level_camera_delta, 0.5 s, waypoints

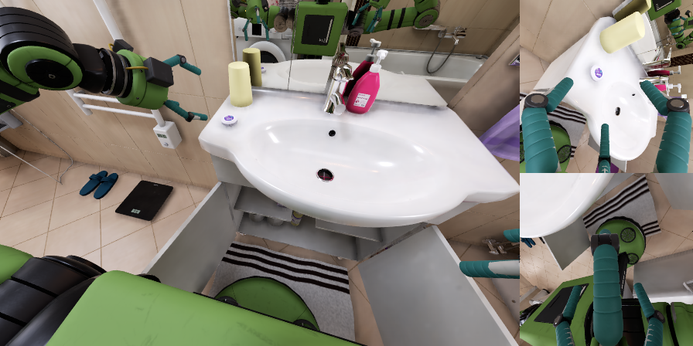R 259 209 29, -22 96 19, 96 25 -13, 102. L -154 200 395, 47 58 66, 34 -81 48, 102. Camera 806, 0 77 64, 100 0 0

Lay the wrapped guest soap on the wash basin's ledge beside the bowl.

done
